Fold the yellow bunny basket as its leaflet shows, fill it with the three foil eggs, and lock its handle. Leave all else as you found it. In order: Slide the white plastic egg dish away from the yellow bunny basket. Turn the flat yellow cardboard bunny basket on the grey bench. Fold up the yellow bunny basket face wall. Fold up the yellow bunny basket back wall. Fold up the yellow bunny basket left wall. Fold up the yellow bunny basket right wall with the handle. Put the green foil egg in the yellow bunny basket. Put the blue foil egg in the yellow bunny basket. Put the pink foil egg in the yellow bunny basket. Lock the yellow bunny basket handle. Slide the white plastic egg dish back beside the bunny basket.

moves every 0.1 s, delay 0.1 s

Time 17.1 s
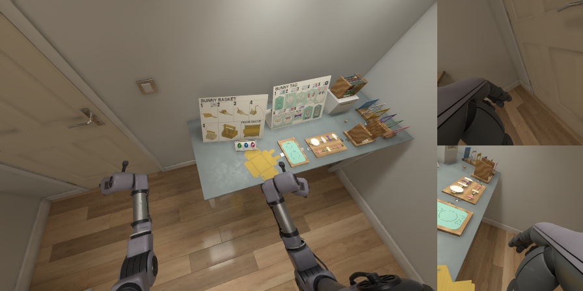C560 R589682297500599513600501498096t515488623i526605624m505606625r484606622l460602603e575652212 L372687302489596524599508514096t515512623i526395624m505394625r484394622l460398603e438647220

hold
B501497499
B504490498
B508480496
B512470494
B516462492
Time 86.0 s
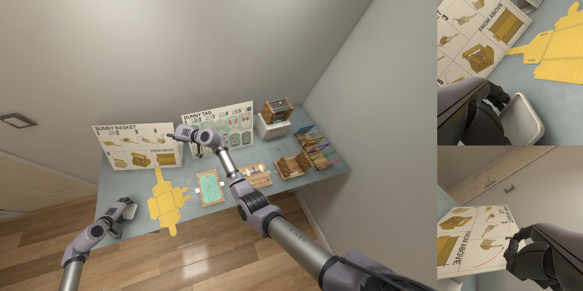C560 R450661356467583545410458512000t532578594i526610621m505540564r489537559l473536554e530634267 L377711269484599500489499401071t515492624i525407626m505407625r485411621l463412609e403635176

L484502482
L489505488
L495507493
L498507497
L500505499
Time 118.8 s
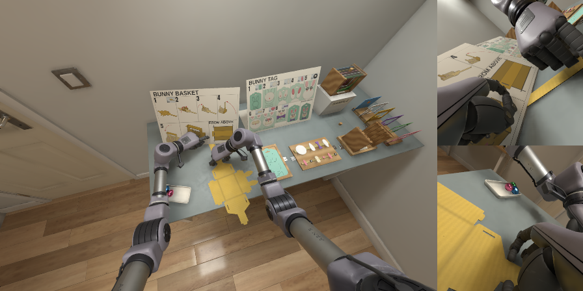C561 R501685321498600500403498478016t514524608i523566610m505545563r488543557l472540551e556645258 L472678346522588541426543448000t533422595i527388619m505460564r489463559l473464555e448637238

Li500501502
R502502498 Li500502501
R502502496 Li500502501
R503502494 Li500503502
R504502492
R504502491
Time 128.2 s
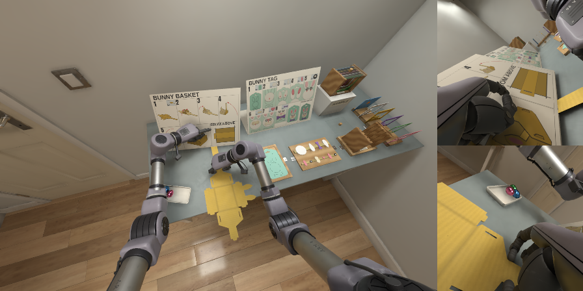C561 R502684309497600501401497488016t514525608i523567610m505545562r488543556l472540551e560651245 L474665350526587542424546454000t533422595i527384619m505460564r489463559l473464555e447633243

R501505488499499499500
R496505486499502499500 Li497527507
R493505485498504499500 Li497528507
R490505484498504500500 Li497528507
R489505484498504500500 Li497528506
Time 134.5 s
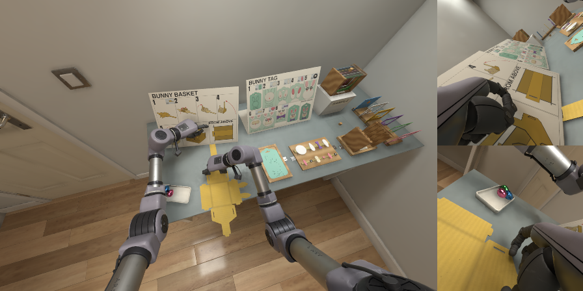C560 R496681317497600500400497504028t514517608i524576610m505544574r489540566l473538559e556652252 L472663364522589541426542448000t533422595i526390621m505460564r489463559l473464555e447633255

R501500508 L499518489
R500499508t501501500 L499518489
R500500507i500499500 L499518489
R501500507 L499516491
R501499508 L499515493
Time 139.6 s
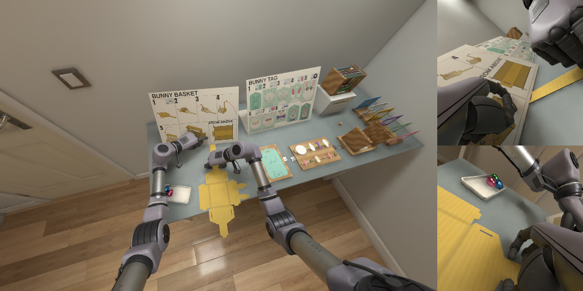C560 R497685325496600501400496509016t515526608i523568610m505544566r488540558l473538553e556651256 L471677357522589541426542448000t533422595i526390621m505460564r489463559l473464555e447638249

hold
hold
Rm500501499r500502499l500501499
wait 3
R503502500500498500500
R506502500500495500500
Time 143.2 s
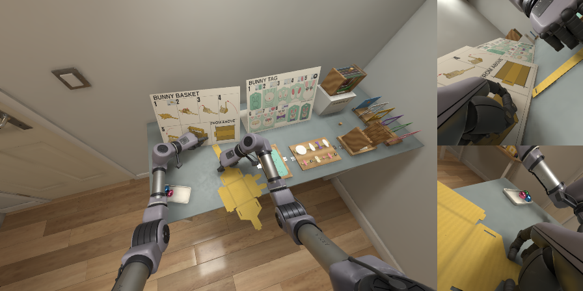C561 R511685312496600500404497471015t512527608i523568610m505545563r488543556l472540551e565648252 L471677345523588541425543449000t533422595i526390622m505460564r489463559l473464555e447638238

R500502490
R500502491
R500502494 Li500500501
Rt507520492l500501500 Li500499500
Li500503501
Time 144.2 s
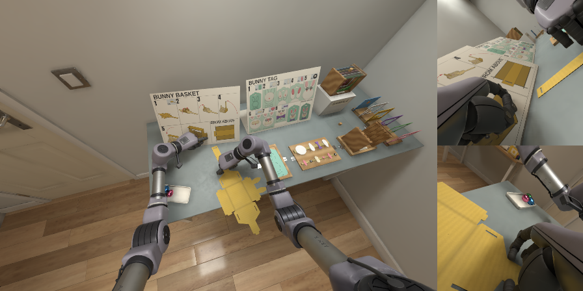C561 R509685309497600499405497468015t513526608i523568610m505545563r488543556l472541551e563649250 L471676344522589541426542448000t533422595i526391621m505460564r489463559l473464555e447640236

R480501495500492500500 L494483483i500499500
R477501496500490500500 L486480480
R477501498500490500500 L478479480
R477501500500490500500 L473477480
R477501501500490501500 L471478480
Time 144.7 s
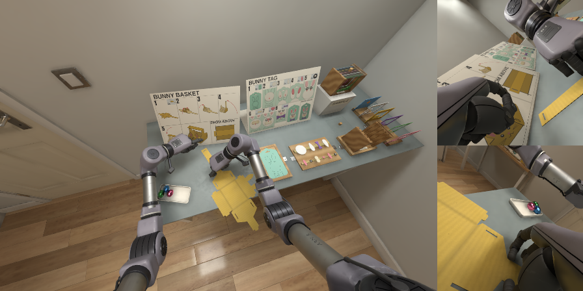C560 R498684320497600499412497453015t514526608i523568610m505545563r488543556l472541551e552646265 L463664345521589541426542448000t533422595i526390621m505460564r489463559l473464555e443644239

R477501501500489501500 L471478480
R477501501500489500500 L471478480
R478501502500489500500 L471478480
R478501503500489500500 L472479480
R479501504500488500500t507520491i499480488 L471478479
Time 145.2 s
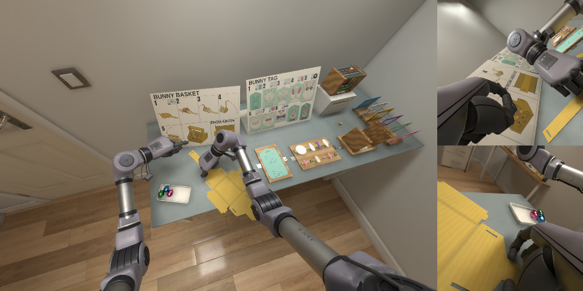C560 R486685321497600498424497435015t514526608i523568610m505545563r488543556l472541551e541640272 L447652334522589541426542448000t533422595i526390621m505460564r489463559l473464555e429645231

R480501505500488500500 L471478480
R480501505500488500500 L475481483
R482501505500489500500 L480485486
R487501504500492500500 L488491491
R492501503500495500500 L495497497
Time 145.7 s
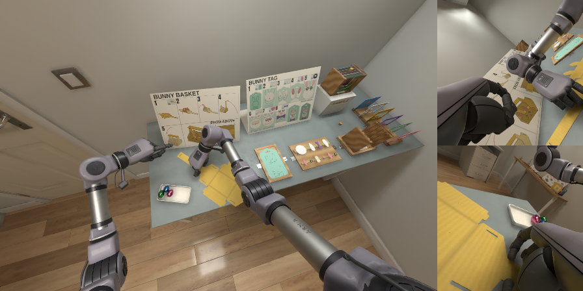C560 R476685323498600498438497421016t515526608i523568610m505545563r488543556l472541551e533629281 L435643326522589541426542448000t533422595i526390621m505460564r489463559l473464555e416642225

R496501501500497500500
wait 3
Rt505516494i499484492
Rt502505499i500494498
Rt500499500i500501500
hold
Rt500498500
Ri500502500
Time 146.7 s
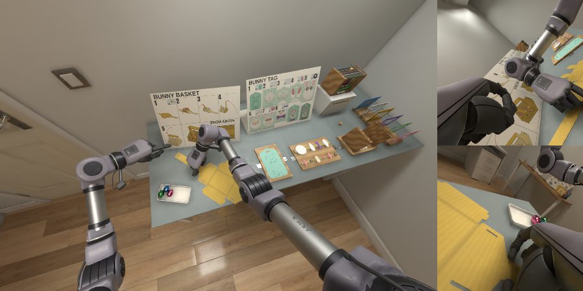C560 R475685324498600498440497420017t515525608i523569610m505545563r488543556l472541551e531627283 L435643326522589541426542448000t533422595i526390621m505460564r489463559l473464555e416642226

Rt500495501i501504500
Rt500492501i501508500m500499503r500499503l500499502
Rt501491501i501508500m500500506r500499505l501498505
Rt500492501i500503500m500500506r500499505l501498506
Rt501494501i500499500m500500506r500499505l500498505
Rm500499505r500499505l500499503
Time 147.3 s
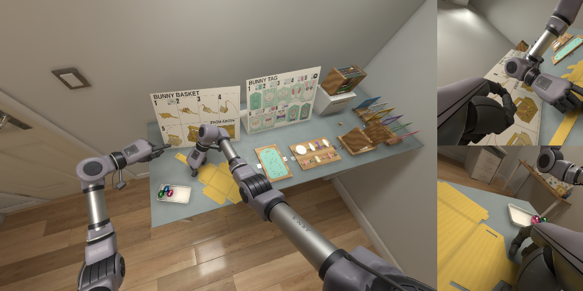C560 R475684324498600498440497420029t515516608i524576610m505544570r488541562l473538557e531627283 L435643326522589541426542448000t533422595i526390621m505460564r489463559l473464555e416642226

R501501500m500499504r500499504l500500502
Rt500498500
Rl500500501
R501501500t500499500
R501495500
R501489500
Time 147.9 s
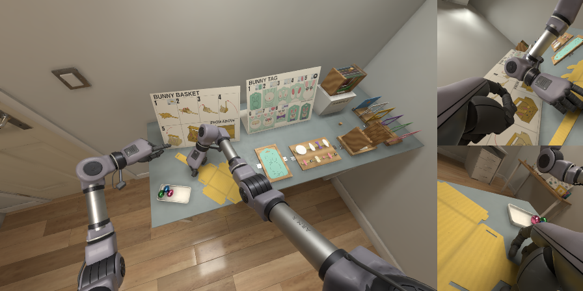C560 R475684324498600498440497420029t516515608i523575610m505543574r489540565l473538559e531627283 L435643326522589541426542448000t533422595i526390621m505460564r489463559l473464555e416642226

R500484500t500502500
R500483500t500503500
R500489500
R500496500
hold
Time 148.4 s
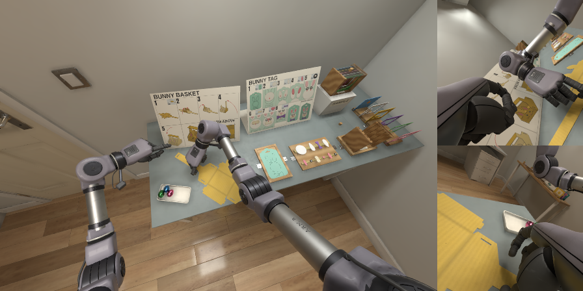C560 R476677324498600498440497420027t516517608i523575610m505543574r489540565l473538559e531628282 L435643326522589541426542448000t533422595i526390621m505460564r489463559l473464555e416642226

Rr500500501
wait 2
B499499495
B494495482
L501500500 B489491464
B484487450
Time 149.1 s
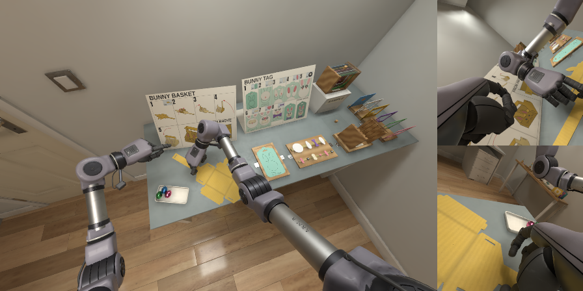C561 R475671316498600498440497420026t516518608i523575610m505543574r489540566l473538559e529622274 L435636318522589541425542448000t533422595i526390621m505460564r489463559l473464555e415636217

B482485443
B482485443
B484488450
B489491465
B495496484
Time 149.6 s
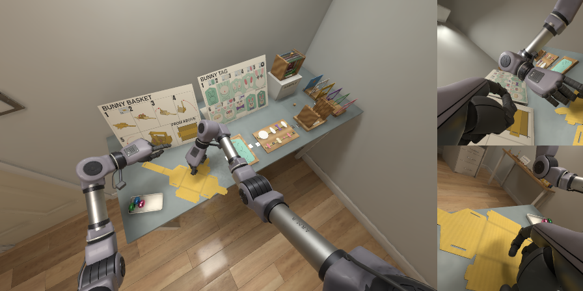C561 R480676314498600497439497421026t516518608i523575610m505543574r489540566l473538559e534627271 L439642316522589540425542449000t533422595i526390621m505460564r489463559l473464555e418641217

hold
hold
hold
R501500500500500500500
hold
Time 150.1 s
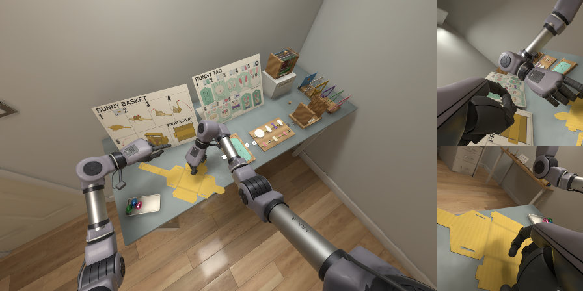C561 R475676318498600497441497420026t516518608i523575610m505543574r489540566l473538559e531626276 L435641320522589541426542448000t533422595i526390621m505460564r489463559l473464555e416640220

hold
hold
Rt508505502i500506503m500500504
Rt533523502i502523508m500505524r500498512l500499504
Rt548545492i505548500m500543550r499515541l500503521
Rt540561476i505554488m500596533r495563551l494534543
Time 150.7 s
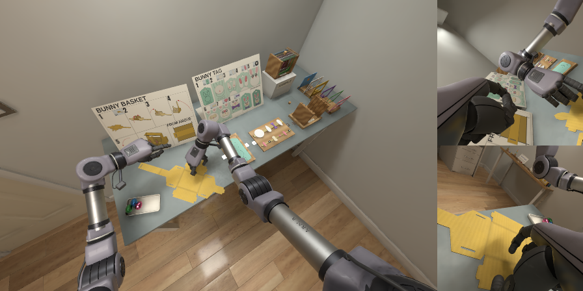C561 R474677321498600498441497419023t549538611i526601617m505551603r489539584l473536567e530628280 L433643323521589541426542447000t533422595i526390621m505460564r489463559l473464555e415642223

Rt509563465i504536486m500601501r491602517l486572531
Rt492543473i502518488m500565477r492586489l483579501
Rt489520487i501507494m500513491r497534486l491544488
Rt492506498i500501499m500498502r499505496l497512491
Rt496495508i499491508m500462519r502480513l501498502
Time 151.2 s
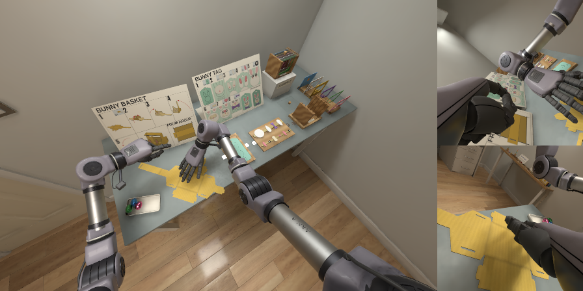C561 R474677321498600497441497419027t560601576i530640600m505646610r481637605l457615592e530628280 L433643323521589541426542447000t533422595i526390621m505460564r489463559l473464555e415642223

Rt490488514i498482515m500412504r506435513l507467513
Rt482482515i497478516m500400460r508405479l515429496
Rt479483510i498484510m500436442r506424446l514428465
Ri499490505r502467446l508458453
Ri499493503
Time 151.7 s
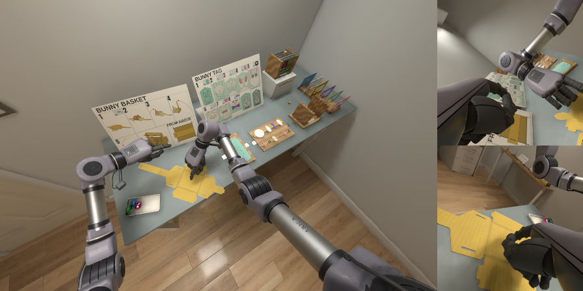C561 R474677321498600497441497419000t536581593i527615619m505539572r489536569l473536568e530628280 L433643323521589541426542447000t533422595i526390621m505460564r489463559l473464555e415642223

Rt497497502m500500493
Rt498498501m500501495r500501495l500501495
R502497502m500501496 L502504493500501501500
R504492505500501500500 L504509484501501503500
R510490510501504499500 L510516477503503507500
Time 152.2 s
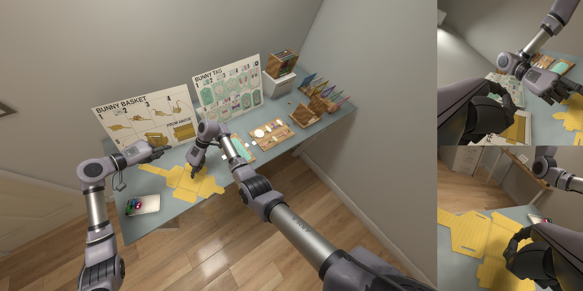C561 R476674319498600498440497420000t533578595i527611621m505540564r489537559l473536555e531626277 L435643317520589541425541449000t533422595i526390621m505460564r489463559l473464555e416642216

R517491516502505498500 L516521473504505510500
R522494521502506498500 L521524472504506512500
R523497524502507498500 L523526472505507513500
R521501522502506498500 L524528474505507512500
R520503521502506498500 L524530474504507512500
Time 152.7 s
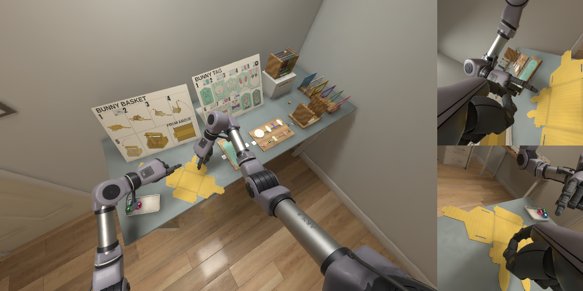C561 R485673333501600501432502427000t533578595i527611621m505540564r489537559l473536555e537625286 L445658305505588548412527460000t533422595i526390621m505460564r489463559l473464555e423650203

R518505518502505498500 L523532474503506510500
R514506515502504499500 L521533474502504508500
R509507511 L518532475502503505500
R506508505501501499500 L514527479501502502500
R503506503 L509520485
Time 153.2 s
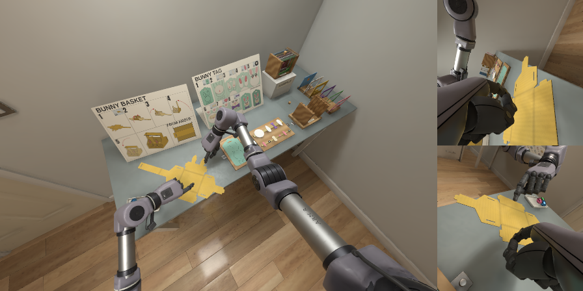C561 R493676341504600503427505432000t533578595i527611621m505540564r489537559l473536555e542622289 L455675292497585552407516468000t533422595i526390621m505460564r489463559l473464555e437655186

R501503502 L506513491
R500501501 L503507495
hold
hold
hold
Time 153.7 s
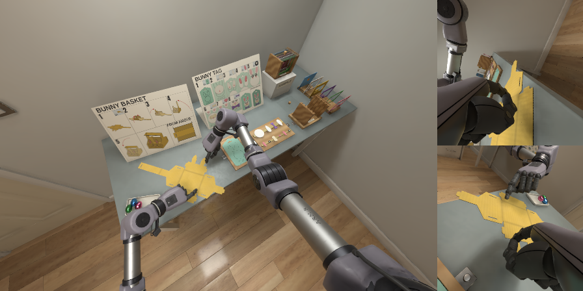C561 R493677341504600504427505432000t533578595i527611621m505540564r489537559l473536555e542622290 L457678289497586552407516468000t533422595i526390621m505460564r489463559l473464555e439655182

L500500501
hold
hold
R499500500
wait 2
R501505500 L501505500
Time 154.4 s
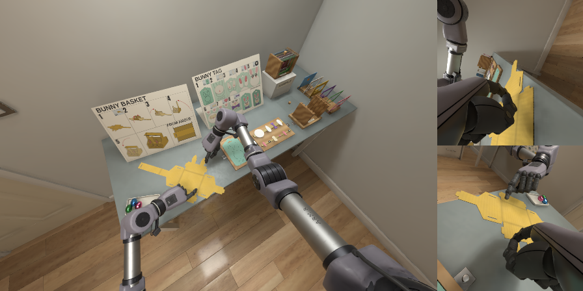C561 R493677341504600504427505432000t533578595i527611621m505540564r489537559l473536555e542622290 L457678289497586552407516468000t533422595i526390621m505460564r489463559l473464555e439655183

R502509500 L502510500
R502508500 L502511500
R501505500 L500508500
R500503500 L499504500
L500502500500500501500
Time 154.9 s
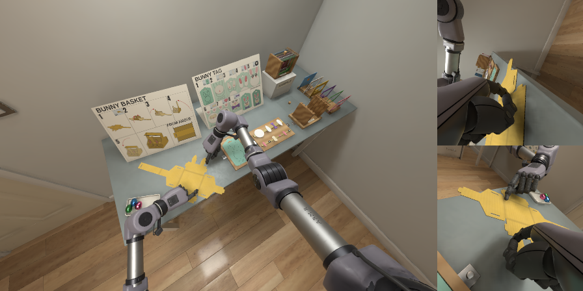C561 R493681341504600504427505432000t533578595i527611621m505540564r489537559l473536555e542622290 L457683289497585552407516468000t533422595i526390621m505460564r489463559l473464555e441655182

L500501500
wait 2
R500500500
hold
R500501500 L500502500
R500503500 L500504500
Li500502501
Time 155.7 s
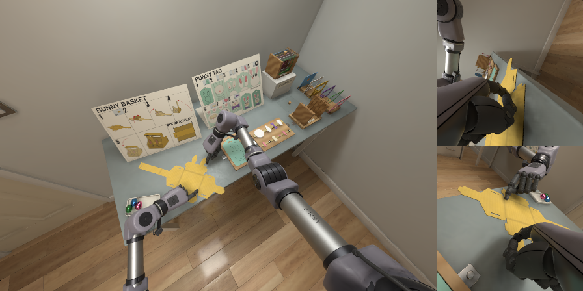C561 R494680338504600504427505432000t533578595i527611621m505540564r489537559l473536555e543621286 L458681286497585552407516468000t533422595i527389621m505460564r489463559l473464555e441654179

Ri500499501
hold
Li500503501
hold
R500502499i500499500 L499505499
R500502497 L498506499i500503501
R498502492 Li500504501
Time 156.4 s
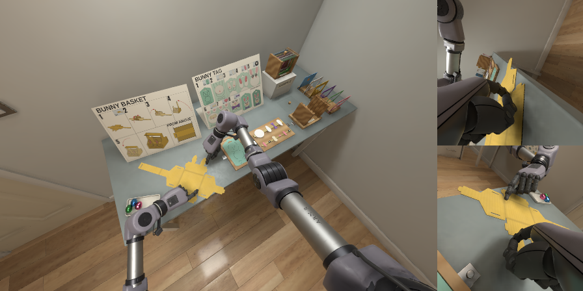C561 R494680338504600503427505432000t533578595i526610621m505540564r489537559l473536555e543621286 L457682286498585552407517469000t533422595i527387620m505460564r489463559l473464555e441654179

R497502488i500499500 L500505499i499506502
R498502491
R500501495
R501499497 Li499507503
R500496497i500500501
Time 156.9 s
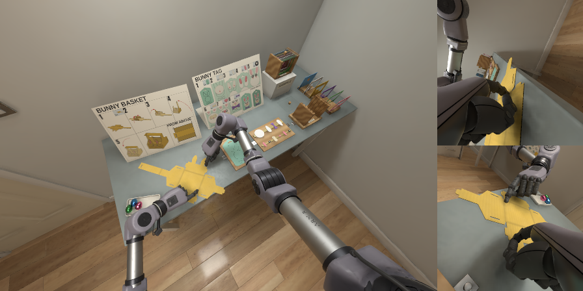C561 R493679334504600504427505432000t533578595i526608622m505540564r489537559l473536555e543625283 L457682286499585552407518469000t533422595i527387620m505460564r489463559l473464555e441654179

R500492497500500500500i500501500 Li499508503
R500490497499500501500i500503499 Li499509503
R500491495495500505500i500503499 Li499510504
R499493494491500509500i500503499 Li499510504
R499496492490500511500 Li499511504
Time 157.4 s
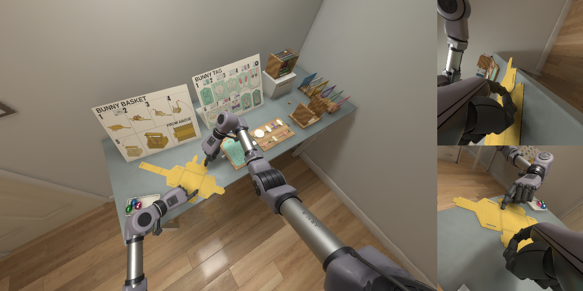C561 R493675332497600497427495432000t533578595i526610622m505540564r489537559l473536555e544625283 L458682286499585553407518469000t533422595i527387620m505460564r489463559l473464555e441654179

R497498489491500510500
R495500482493500507500 Li499511504
R494500478 Li499512504
R493502476
R493503477
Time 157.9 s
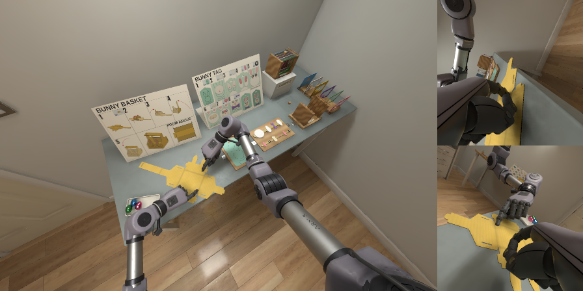C561 R489675322486598488428481433000t533578595i526610621m505540564r489537559l473536555e545631277 L458682286499585553407518469000t533422595i527388621m505460564r489463559l473464555e441654179

R493507478
R494511480
R495515484 Li499512504
R496518488 Li499513504
R498512494
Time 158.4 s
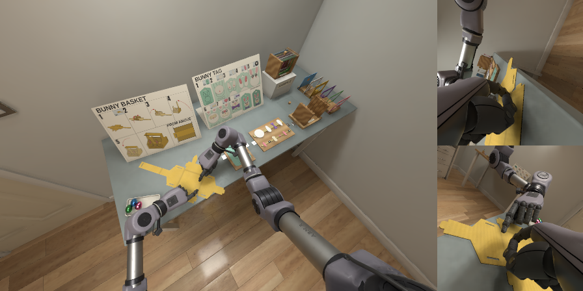C561 R486681312486598487428481433000t533578595i526610621m505540564r489537559l473536555e543638268 L458682286499585553407518469000t533422595i527388621m505460564r489463559l473464555e441654179

R500504498
Li499514504
hold
Li499514503
Li499514503
Li499514504
Li498515504
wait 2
Li498516505
R499498501
R501489506 Li498516505
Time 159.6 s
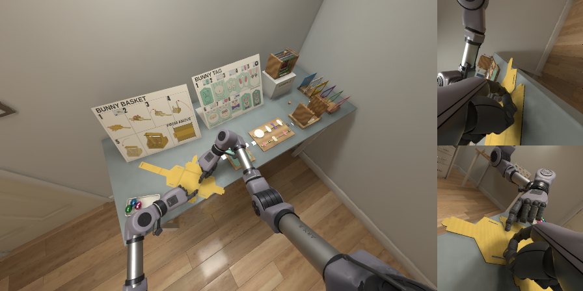C561 R485683315486598487428481433000t533578595i526610621m505540564r489537559l473536555e543639272 L457683290499585553407518468000t533422595i527389621m505460564r489463559l473464555e441655182

R504482512
R506483519 L498506499
R507487523
R507493524
R506499522 Li498517504
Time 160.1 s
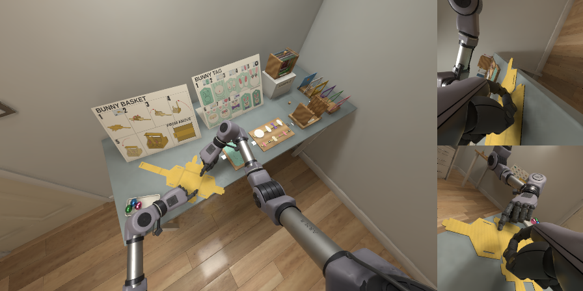C561 R488676325486598487428481433000t533578595i526610621m505540564r489537559l473536555e544632281 L457683290499585553407519468000t533422595i527389621m505460564r489463559l473464555e440655182

R504501513
R501500504
hold
hold
hold
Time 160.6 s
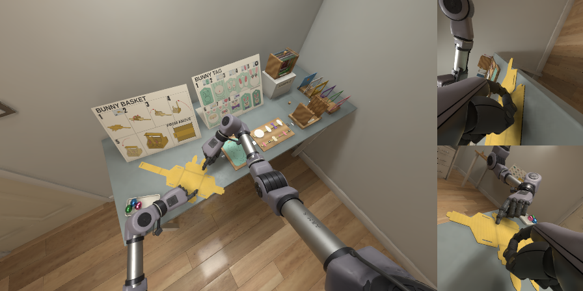C561 R490676330486598487428481433000t533578595i526610621m505540564r489537559l473536555e544629285 L457683290499585553407519468000t533422595i526390621m505460564r489463559l473464555e440655182

Li498517505
R498501499
hold
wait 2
R501496503
R502492507
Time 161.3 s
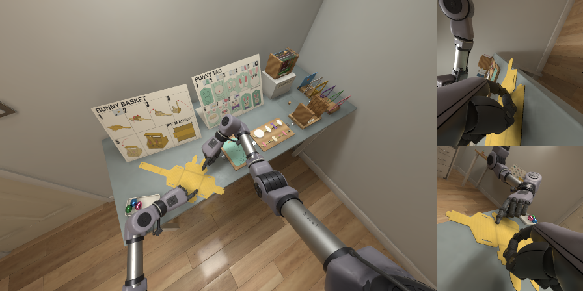C561 R491675326486598487428481433000t533578595i526610621m505540564r489537559l473536555e545627281 L458682286499585553407519469000t533422595i526390621m505460564r489463559l473464555e441653179

R503493510502500498500
R503498511504501495500
R503502511506501493500 Li498517504
R504504512508501492500
R504507511508501492500
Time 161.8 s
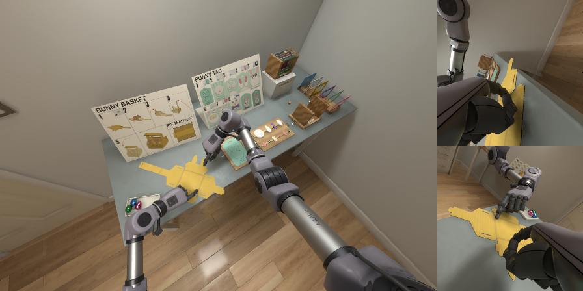C561 R493673333494600495426492433000t533578595i526610621m505540564r489537559l473536555e544624284 L458682286499585553407519469000t533422595i526390621m505460564r489463559l473464555e441653179

R503508510507500493500
R502507507505500495500 Li498517504
R501506504502500497500
hold
hold
